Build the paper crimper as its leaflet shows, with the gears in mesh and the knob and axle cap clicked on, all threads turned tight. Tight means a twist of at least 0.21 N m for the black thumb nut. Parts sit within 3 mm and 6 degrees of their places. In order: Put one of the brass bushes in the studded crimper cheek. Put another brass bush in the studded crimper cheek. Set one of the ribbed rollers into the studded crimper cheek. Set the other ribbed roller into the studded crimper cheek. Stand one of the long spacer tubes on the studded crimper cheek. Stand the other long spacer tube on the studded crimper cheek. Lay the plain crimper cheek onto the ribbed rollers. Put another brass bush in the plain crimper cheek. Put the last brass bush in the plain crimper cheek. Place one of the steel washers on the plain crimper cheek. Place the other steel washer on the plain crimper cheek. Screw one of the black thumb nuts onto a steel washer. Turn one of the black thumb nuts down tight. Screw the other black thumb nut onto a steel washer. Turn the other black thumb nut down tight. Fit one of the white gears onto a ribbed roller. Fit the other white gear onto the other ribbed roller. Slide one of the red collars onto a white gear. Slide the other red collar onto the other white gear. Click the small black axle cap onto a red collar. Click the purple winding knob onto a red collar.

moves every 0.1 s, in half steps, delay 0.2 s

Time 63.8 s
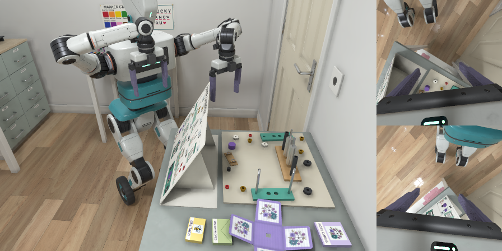C533 R455633522500600501582499557128e385579501 L536647533500600500582500557128e551591606

hold
R500496500 L500496500
R500486500e500486500 L500486500e500486500
R500474500e500472500 L500474500e500472500
R500462500e500462500 L500462500e500462500
R500452500e502458501 L500452500e498458499
R500450500e502456501 L500450500e498456499
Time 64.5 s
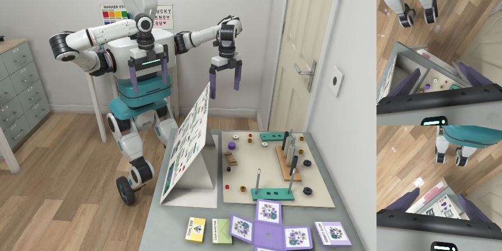C533 R455626522500600501582499557128e385574501 L536640533500600500582500557128e551586606

R499454502e500456500 L500454500e500456500
R500456500e500456500 L500454500e500456500
R500456500e500456500 L500456500e500456500
R500458500e500458500 L500460500e500458500
R500460500e500458500 L500460500e500458500
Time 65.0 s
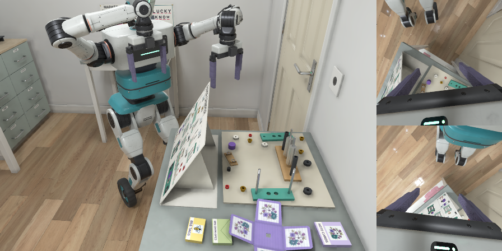C533 R455613522500600501582499557128e385562501 L536627533500600500582500557128e550574606

R500458500e500458500 L500458500e500458500
R500458500e500458500 L500458500e500458500
R500460500e500458500 L500460500e500458500
R500460500e500458500 L500460500e500458500
R500462500e500460500 L500460500e500460500
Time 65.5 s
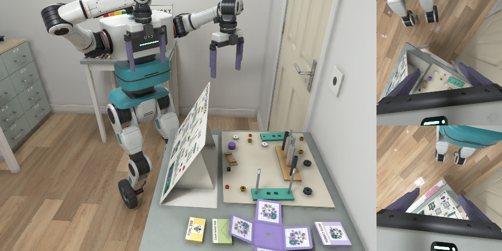C533 R455603523500600501582499557128e385550501 L536617533500600500582500557128e550563606

R500468500e500464497 L500468500e502464501
R500480500e500472497 L500482500e502474501
R500494500
hold
hold
